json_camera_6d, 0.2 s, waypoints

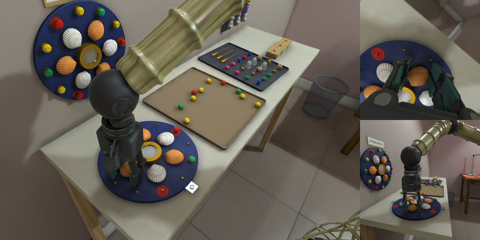R -131 124 572, -6 73 68, -94 -27 20, 45. Base. Camera 523, 6 -73 -69
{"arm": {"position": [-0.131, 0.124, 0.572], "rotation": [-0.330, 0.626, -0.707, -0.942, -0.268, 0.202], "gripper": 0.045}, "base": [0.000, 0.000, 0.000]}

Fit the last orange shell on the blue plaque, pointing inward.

{"arm": {"position": [-0.131, 0.128, 0.577], "rotation": [-0.342, 0.622, -0.704, -0.938, -0.276, 0.212], "gripper": 0.036}, "base": [0.000, 0.000, 0.000]}
